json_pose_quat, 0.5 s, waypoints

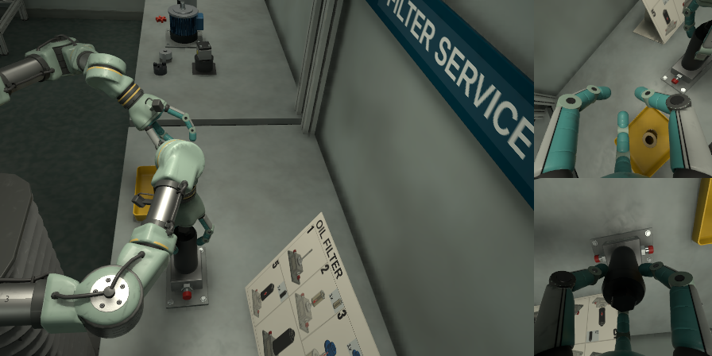R 522 9 152, -1 0 -100, 67 74 0, 51, tips 0 -32 146, 29 17 146, -30 18 146. L 533 227 251, 68 -30 -67, -41 -91 0, 40, tips 0 28 147, 25 -14 147, -24 -14 146. Base. Camera 521 -607 931, 20 70 -68, 98 -19 10
{"right": {"position": [0.522, 0.009, 0.152], "rotation": [0.003, -0.361, -0.933, 0.001], "gripper": 0.051, "thumb": [0.000, -0.032, 0.146], "index": [0.029, 0.017, 0.146], "middle": [-0.030, 0.018, 0.146]}, "left": {"position": [0.533, 0.227, 0.251], "rotation": [0.086, 0.893, -0.190, 0.398], "gripper": 0.040, "thumb": [0.000, 0.028, 0.147], "index": [0.025, -0.014, 0.147], "middle": [-0.024, -0.014, 0.146]}, "base": [0.000, 0.000, 0.000]}

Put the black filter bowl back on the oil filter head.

{"right": {"rotation": [0.003, -0.565, -0.825, 0.002], "gripper": 0.036, "thumb": [0.000, -0.011, 0.138], "index": [0.002, 0.002, 0.134], "middle": [-0.003, 0.000, 0.133]}, "left": {"gripper": 0.041, "index": [0.026, -0.015, 0.147], "middle": [-0.025, -0.014, 0.146]}}
